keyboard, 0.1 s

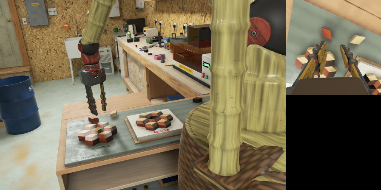R -229 414 970, 1 100 0, 76 -1 65, 38. Base. Camera 499, -3 35 94, 100 7 0

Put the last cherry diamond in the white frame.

> a10 f3 w4 q1
